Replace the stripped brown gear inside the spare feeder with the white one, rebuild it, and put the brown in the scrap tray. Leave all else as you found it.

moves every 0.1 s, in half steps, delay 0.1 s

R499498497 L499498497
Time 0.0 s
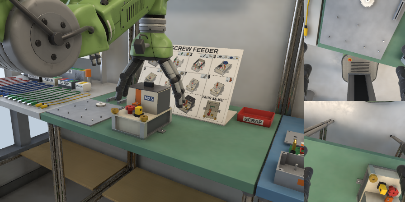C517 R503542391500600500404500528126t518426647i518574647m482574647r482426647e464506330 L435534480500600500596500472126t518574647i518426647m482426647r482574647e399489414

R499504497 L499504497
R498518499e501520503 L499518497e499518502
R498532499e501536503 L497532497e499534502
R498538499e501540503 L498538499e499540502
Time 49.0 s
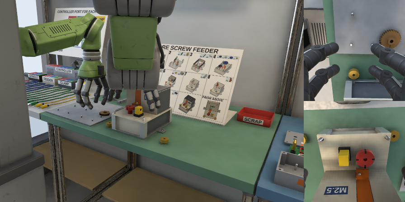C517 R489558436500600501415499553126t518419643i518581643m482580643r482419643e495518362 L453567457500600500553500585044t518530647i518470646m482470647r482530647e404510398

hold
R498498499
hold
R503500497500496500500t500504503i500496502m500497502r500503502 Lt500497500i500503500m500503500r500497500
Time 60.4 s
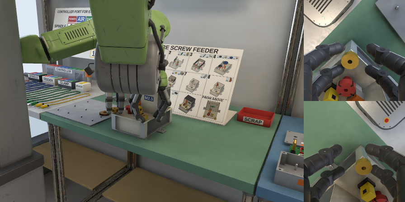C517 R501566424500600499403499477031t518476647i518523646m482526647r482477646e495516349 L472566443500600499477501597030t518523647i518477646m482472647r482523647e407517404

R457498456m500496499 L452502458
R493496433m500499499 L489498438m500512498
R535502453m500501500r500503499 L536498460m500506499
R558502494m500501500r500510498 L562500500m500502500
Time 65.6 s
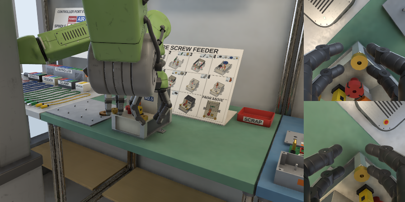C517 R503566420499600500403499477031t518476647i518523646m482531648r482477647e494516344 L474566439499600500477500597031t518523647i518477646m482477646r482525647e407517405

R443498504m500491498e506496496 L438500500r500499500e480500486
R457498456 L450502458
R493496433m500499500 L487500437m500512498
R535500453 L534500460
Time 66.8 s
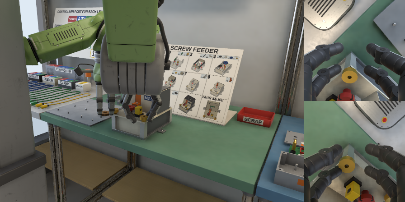C517 R496565420501600500403501477031t518476647i518523646m482523646r482469648e496516345 L466566438500600500477500597031t518523647i518477646m482474647r482523646e401518401

R558500494r500510498 L562500500m500501500
R541502543r500504499 L547500539r500494499
R505502566 L509500561r500488498
R466498545 L463500542r500495499
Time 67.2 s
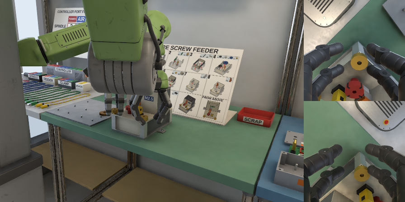C517 R503566420499600500403499477031t518476647i518523646m482531648r482477646e494515344 L474566439499600500477500597031t518523647i518477646m482477647r482526647e407519405

R441500503m500490498 L438500500r500499500
R457500456m500496499 L450502458
R493496433m500499500 L487498437m500512498
R535500453 L536498460
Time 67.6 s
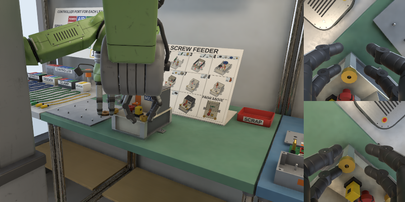C517 R496566420501600500403501477031t518476647i518523646m482523646r482469648e496516345 L466566438500600500477500597031t518523647i518477646m482474647r482523646e401518401

R558502494m500501500r500510498 L564500501m500502499
R542502541r500504500 L549500540m500499500r500494499
R506502564r500501500 L510502559m500499500r500489498
R465498547 L462500539r500496499
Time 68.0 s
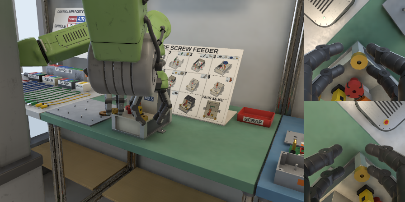C517 R503566420499600499403499477031t518476647i518523646m482531648r482477646e494516344 L474566440499600500477500597031t518523647i518477646m482477646r482525647e408519405

R440498505m500490498 L436498499r500499500
R457496456 L452500458
R494496431m500499500 L488500440m500511498
R535500453 L534500460
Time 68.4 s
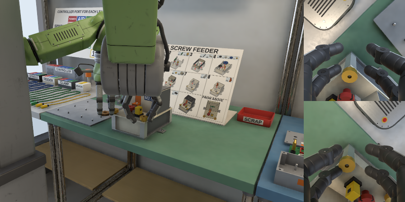C517 R496565420501600500403501477031t518476647i518523646m482523646r482469648e496516345 L467566438500600500477500597031t518523647i518477646m482474647r482523646e401518401

R558502494r500510498 L563500498m500501500
R541502543 L549498540
R505502566r500501500 L511500562r500488498
R466498545 L463500542r500495499
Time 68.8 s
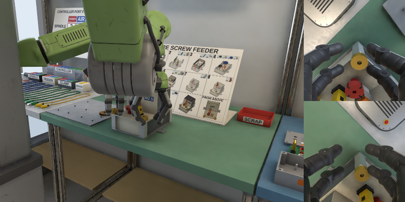C517 R503566420499600499403499477031t518476647i518523646m482531648r482477646e494516344 L474566439499600500477500597031t518523647i518477646m482477646r482525647e407519405

R441498503m500490498 L436500499r500499500
R457498456m500496499 L450500458
R493496433m500499500 L487498437m500512498
R533500453 L534498460m500506499
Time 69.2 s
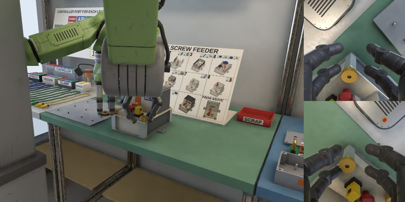C517 R497566420501600500403501477031t518476647i518523646m482523646r482469648e496517345 L466566438500600500477500597031t518523647i518477646m482474647r482523647e401519401

R558502494r500510498 L563500496m500502500
R541502543r500504499 L553500524
R509500567r500501500 L523500534m500499500r500488497
R482498549 L503500527r500493498
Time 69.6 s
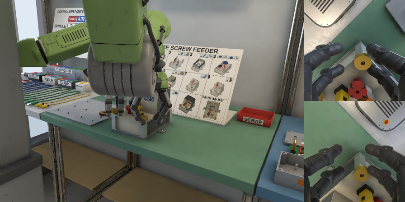C517 R503566420499600499403499477031t518476647i518523646m482531648r482477646e494516344 L475566437499600500477500597031t518523647i518477646m482477647r482526647e407520405

R468498516m500490498e504492508 Lr500498500e495476496
R474498496 Lr500501501
R486498492m500499500
Lr500501500e495488496
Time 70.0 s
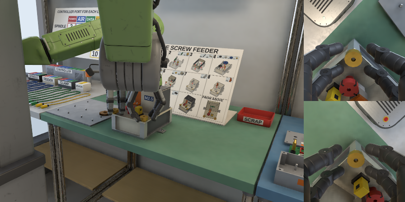C517 R499566424500600500403500477031t518476647i518523646m482523646r482477647e495516349 L475566440499600500477500597031t518523647i518477646m482477646r482523647e408518405

hold
hold
hold
hold
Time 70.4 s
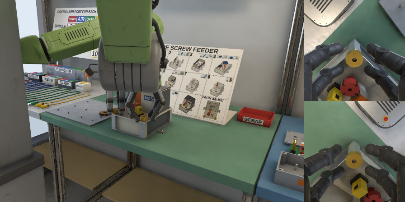C517 R499566424500600500403500477031t518476647i518523646m482523647r482477647e495516349 L475566440500600500477500597031t518523647i518477646m482477646r482524647e408517405

hold
R498500499
hold
hold
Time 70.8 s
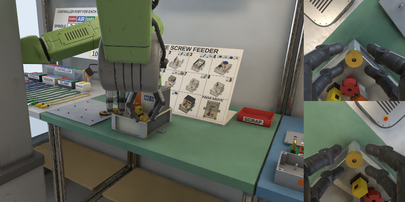C517 R499566424500600500403500477031t518476647i518523646m482523647r482477647e495516349 L475566440500600500477500597031t518523647i518477646m482477646r482524647e408517405

hold
Rt500495500i500506500m500506500r500494500 L496478505t500505500i500495500m500495500r500504500
R498494499t500493500i500508500m500510500r500492500 L492458516m500494500
R498474499m500508500 L477464551m500495500r500504500
R496452500500504500500m500504500 L461484586m500498500
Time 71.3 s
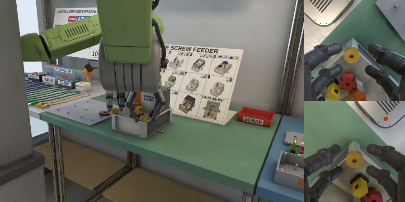C517 R499566425500600500403500477038t518472647i518527646m482528647r482473647e495516349 L474562441500600500477500597037t518527647i518474646m482474647r482526647e408516405

R481442506500520500500 L452496606
R459444512500540500500m500499500 L450498611
R431464523500568500500 L447498613
R410486535497590501500 L443498611e524484539
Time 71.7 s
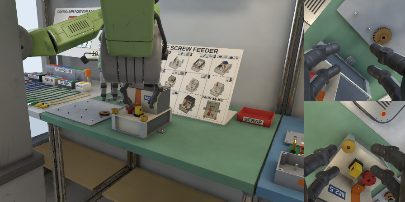C517 R495555426500600500400500492045t518469647i518531646m482532647r482469647e496512352 L465560462500600499477501597040t518528647i518472646m482471647r482528647e413514408

R398498549496596505500 L438500607
R400502563495592507500 L432502602
R405506576492580510500 L423504597
R413508585489568513500 L418504593
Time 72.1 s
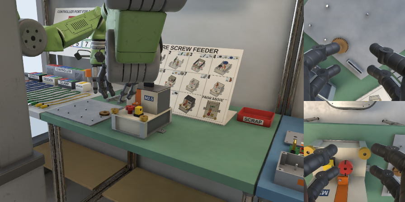C517 R475553436498600498416499555046t518469647i518531646m482531647r482469647e493516366 L452560484500600499477501597040t518528647i518472646m482471647r482528647e417511418

R426516594487556517500 L416506588
R444526597487542517500 L423506580
R469536595489526517500 L439504560
R488542588493512519500 L459502540
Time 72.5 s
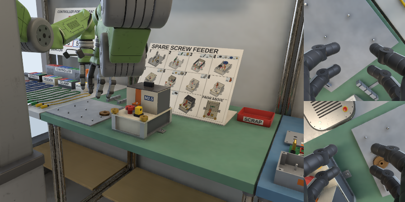C517 R457558457486599490448502585046t518469647i518531646m482531647r482469647e485517394 L434562505500600499477501597040t518528647i518472646m482471647r482528647e417509432

R499538570496504516500 L480498520
R503528550498500512500
R503514527
R504504508
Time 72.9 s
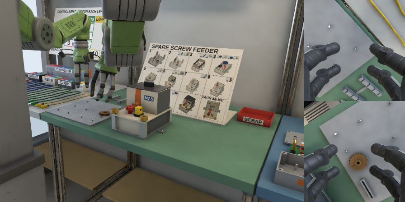C517 R456565471478596485450502587046t518469647i518531646m482531647r482469647e485514404 L430562509500600499477501597040t518528647i518472646m482471647r482528647e416509434

hold
hold
R501500498501500503500
hold
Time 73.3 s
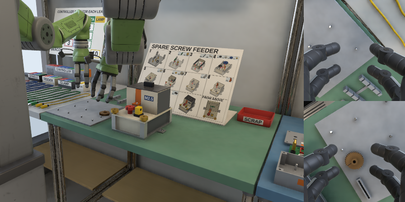C517 R456566472477596486450501587046t518469647i518531646m482531647r482469647e486513405 L430562509500600500477500597040t518528647i518472646m482471647r482528647e416509434

hold
L503498497
hold
R501498496
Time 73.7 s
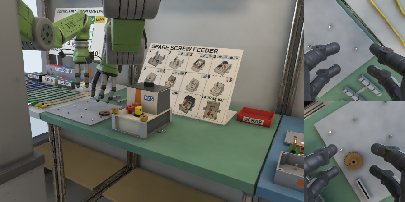C517 R456566472476596486450500587046t518469647i518531646m482531647r482469647e486513405 L430562509500600500477500597040t518528647i518472646m482471647r482528647e416509434

hold
hold
R500520500501532498500
R499538502501560498500
R500544500500552500500
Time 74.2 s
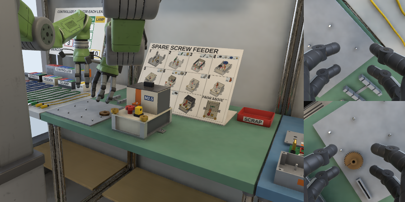C517 R456567472475596488457500590046t518469647i518531646m482531647r482469647e486514404 L430562509500600500477500597040t518528647i518472646m482471647r482528647e416509434

R500538500502530501500
R501532498502512501500
R501524496
R501514496
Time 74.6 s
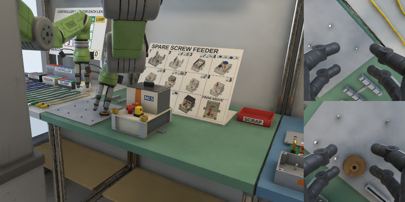C517 R456577473473596495482500598046t518469647i518531646m482531647r482469647e487518400 L430562509500600500477500597040t518528647i518472646m482471647r482528647e416509434

hold
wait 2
R501498498
Rt500503500i500498500m500497500r500503500
R501500498t500509500i500492500m500491500r500508500
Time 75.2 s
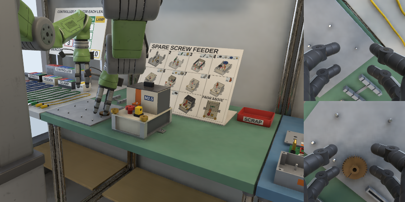C517 R456578473473596495482500598046t518469647i518531646m482531647r482469647e487518400 L430562509500600500477500597040t518528647i518472646m482471647r482528647e416509434

Rt500513500i500489500m500488500r500512500
R501500498t500513500i500489500m500487500r500512500
Rt500506500i500489500m500494500r500511500
Rt500505499i500495500m500501499r500499499
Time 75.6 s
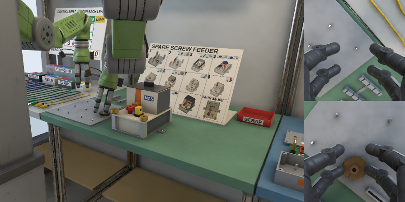C517 R456578473473596495482500598024t518481647i518522646m482522647r482477647e487518400 L430562509500600500477500597040t518528647i518472646m482471647r482528647e416509434

Rt500502500i500495500m500502499r500498499
Rt500503499i500498499m500494498r500505498
Rt500505498i500493497m500488497r500511497
Rt500508496i500489495m500483495r500517495
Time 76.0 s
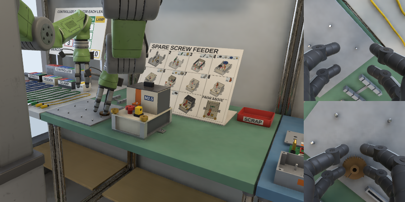C517 R456578473473596495482500598013t518486646i518515646m482520646r482478646e487518400 L430562509500600500477500597040t518528647i518472646m482471647r482528647e416509434

R501500496t500508496i500489495m500482494r500518494
R501488496t500505498i500493497
R502472494r500518494
R502446490500498500500t500499501i500501501m500486496r500514496
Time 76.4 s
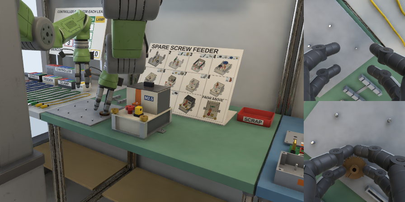C517 R456576473473596495482500598000t518493643i518506642m482520647r482479646e487518400 L430562509500600500477500597040t518528647i518472646m482471647r482528647e416509434

R502430477501494496500t500495502i500507503m500493498r500507498
R501426445504478489500r500507498
R506434410506464483500t500499500i500501500m500488496r500512496
R515444392508454479500t500506498i500492497m500482493r500518494
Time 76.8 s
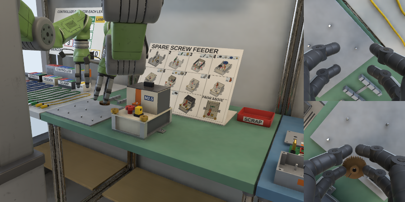C517 R457565468477597495475499597005t518489645i518511644m482520647r482479647e487519396 L430562509500600500477500597040t518528647i518472646m482471647r482528647e416509434

R526454390507450481500
R549468397506446483500i500494498
R571482407505444487500t500502499
R586490415504444489500t500495501i500506502m500492497r500508497
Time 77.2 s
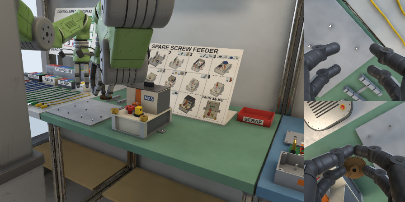C517 R463555446491600498443497582000t518493644i518506643m482520647r482480647e489520378 L430562509500600500477500597040t518528647i518472646m482471647r482528647e416509434

R591496417504444489500t500495502i500507503m500493498r500507498
R597498423504440491500
R601500431503434493500t500502500i500499499m500488496r500512496
R606502439500430496500t500506497i500491496m500482493r500517494
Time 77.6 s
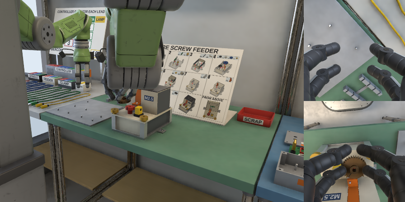C517 R482553429498600500415498553007t518489645i518512645m482520647r482479647e495517358 L430562509500600500477500597040t518528647i518472646m482471647r482528647e416509434

R610504445500426496500t500506497
R612506457500422496500
R616506469502418494500i500497499
R619506491504416489500t500496502i500506502m500492497r500508497
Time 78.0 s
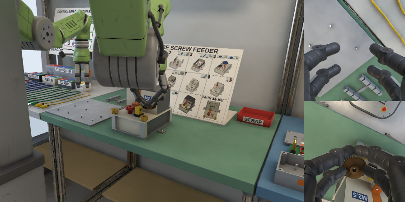C517 R508554418499600501400499495000t518493643i518506642m482520647r482480647e493512345 L430562509500600500477500597040t518528647i518472646m482471647r482528647e416509434

R617504512506416485500t500495502i500507503m500493498r500507498
R614504532507416481500
R609502545508418479500t500501500i500499500m500488496r500512496
R607502551508418478500t500506497i500491496m500482493r500518493
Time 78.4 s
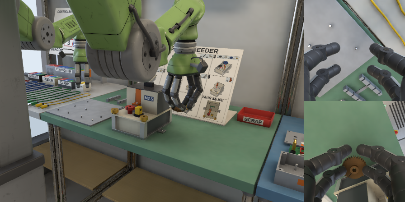C517 R532555422506600507421509439007t518489645i518512645m482520647r482479647e495511353 L430562509500600500477500597040t518528647i518472646m482471647r482528647e416509434

R609502552507418475500
R609504552506418472500t500504498i500494497
R608502553504420472500r500517494
R606502553501422468500t500496502i500506502m500492497r500508497
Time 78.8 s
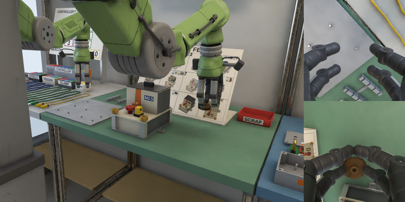C517 R555556434515597517471521406000t518493643i518506642m482520647r482480647e503512364 L430562509500600500477500597040t518528647i518472646m482471647r482528647e416509434

R606502553500422466500t500495503i500507503m500493498r500507498
R606502553498422465500t500495502
R609502552496424464500t500501500i500499500m500488496r500512496
R605502550495426462500t500506497i500491496m500482493r500517494
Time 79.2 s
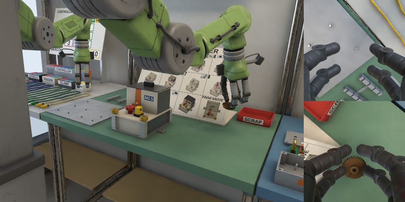C517 R575557444523594525523520405007t518489645i518512645m482520647r482480647e510511371 L430562509500600500477500597040t518528647i518472646m482471647r482528647e416509434

R599502548494430464500t500507497
R580500538495444468500t500504498i500494497
R554498527497462475500i500497499
R526498512499480487500t500496502i500506503m500492498r500508498
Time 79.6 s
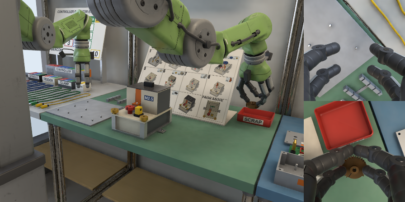C517 R596557455530589533568505427000t518493643i518506642m482519647r482480647e521509380 L430562509499600500477500597040t518528647i518472646m482471647r482528647e416509434

R507498503t500495502i500507503m500493498r500507498
hold
Rt500501499i500499499m500488496r500512496
Rt500506497i500491496m500482493r500518493
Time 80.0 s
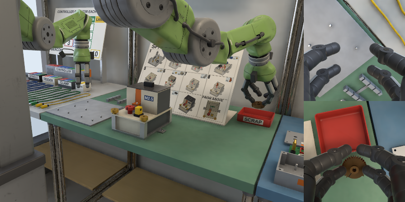C517 R599557456532588535574500433007t518489645i518512645m482519647r482479647e523508381 L430562509500600500477500597040t518528647i518472646m482471647r482528647e416509434

R501500503i500491496
R511506517
R519516535i500497499
R530524552t500496502i500506502m500492497r500508497
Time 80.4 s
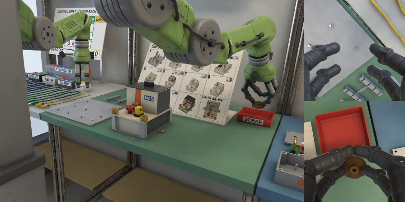C517 R600558458532588536574500433000t518493643i518506642m482519647r482480647e524508382 L430562509499600500477500597040t518528647i518472646m482471647r482528647e416509434

R536530563t500495503i500507503m500493498r500507498
R535538560503498499500
R527548548t500501500i500499500m500488496r500512496
R514550526t500507497i500491496m500482493r500517494
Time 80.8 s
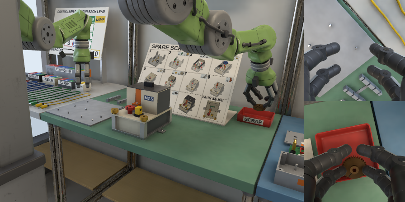C517 R607565470532588536574500433007t518489646i518512645m482520647r482480647e533503393 L430562509499600500477500597040t518528647i518472646m482471647r482528647e416509434

R504546508i500491496
R499536497e502514505 Le501498503
R498522495t500499500i500501500m500486495r500513495
R497510497t500495502i500507503m500493498r500507498
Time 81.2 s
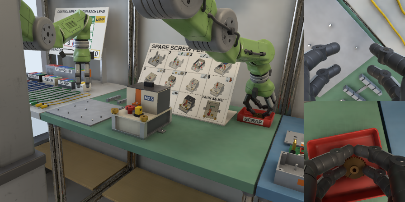C517 R609575474532588536575500433000t518493644i518506642m482519647r482480647e536503397 L430562509499600500477500597040t518528647i518472646m482471647r482528647e416509433

hold
Rt500499500i500501501m500488496r500512496
Rt500505497i500492496m500482493r500517493
Rt500506497i500491496
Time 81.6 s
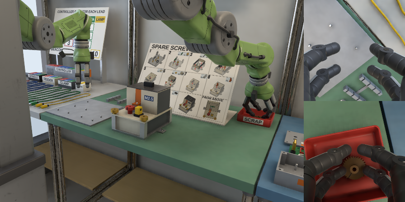C517 R609577474532587536575500433005t518490645i518511645m482520647r482480647e536504397 L430562509499600500477500597040t518528647i518472646m482471647r482528647e416509434

Ri500494497
R500496496i500497499r500517494
Rt500496502i500506502m500492497r500508497
Rt500495503i500507503m500493498r500507498
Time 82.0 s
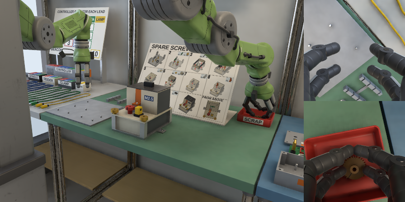C517 R609577474532587536575500433000t518493643i518506642m482520647r482480647e536504397 L430562509499600500477500597040t518528647i518472646m482471647r482528647e416509433

R499498497t500495502
Rt500501500i500499500m500488496r500512496
Rt500506497i500491496m500482493r500517494
Rt500504498i500493497m500485494r500515495
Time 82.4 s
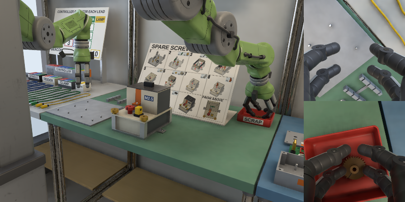C517 R609577474532587536575500433007t518489645i518512645m482520647r482480647e536504397 L430562509499600500477500597040t518528647i518472646m482471647r482528647e416509433

R499496497t500493500i500505500m500494497r500506497
Rt500482503i500519504m500505499r500495499
Rt500480503i500522504m500509500r500492500
R497486497m500511500r500490500
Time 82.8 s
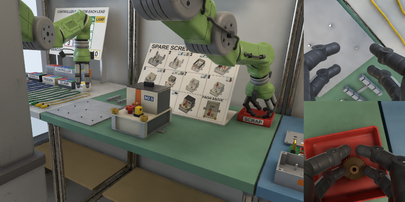C517 R609576474532587536575500433020t518481645i518517645m482521646r482479646e536504397 L430562509499600500477500597040t518528647i518472646m482471647r482528647e416509433

R496466499m500507500r500494500
R494446493m500503500
R490430486
R479430464
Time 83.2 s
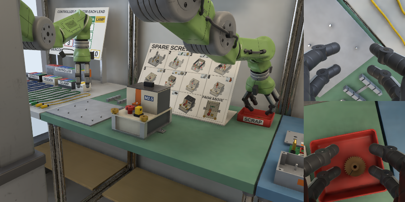C517 R609570473532587537575500433041t518471647i518528646m482529646r482471646e535504395 L430562509499600500477500597040t518528647i518472646m482471647r482528647e416509433

R465442440
R452458422
R450464417498502499500
R453468425
